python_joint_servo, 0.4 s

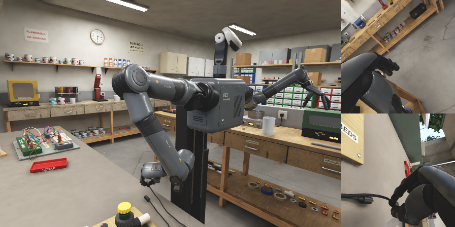R joints -33 106 -37 132 -103 84 -21, -30 -370 69, -56 25 -79, -64 -74 22, 0, tips 14 36 123, 25 59 125, 6 44 67, -13 40 59. L joints -30 65 65 106 86 -92 -12, 332 635 358, 0 0 -100, -100 0 0, 96, tips 17 13 122, 29 -106 123, 6 -107 125, -18 -107 121. Torso joints 754. Base. Camera 594 -835 503, -72 68 -17, 68 73 2
right.servo_j([-0.576, 1.854, -0.643, 2.302, -1.798, 1.467, -0.364])
right.gripper.move(0.000)
right.move_thumb(0.014, 0.036, 0.123)
right.move_index(0.025, 0.059, 0.125)
right.move_middle(0.006, 0.044, 0.067)
right.move_ring(-0.013, 0.040, 0.059)
left.servo_j([-0.524, 1.128, 1.143, 1.854, 1.507, -1.601, -0.216])
left.gripper.move(0.096)
left.move_thumb(0.017, 0.013, 0.122)
left.move_index(0.029, -0.106, 0.123)
left.move_middle(0.006, -0.107, 0.125)
left.move_ring(-0.018, -0.107, 0.121)
torso.move(0.754)
base.move(0.000, 0.000, 0.000)

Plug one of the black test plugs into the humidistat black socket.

right.servo_j([-0.735, 2.390, -0.922, 2.397, -1.653, 0.638, -0.244])
right.move_thumb(0.018, 0.053, 0.117)
right.move_index(0.023, 0.039, 0.117)
right.move_middle(0.006, 0.045, 0.063)
right.move_ring(-0.013, 0.041, 0.057)
left.servo_j([-0.526, 1.123, 1.147, 1.857, 1.508, -1.602, -0.218])
base.move(0.000, 0.000, 0.001)
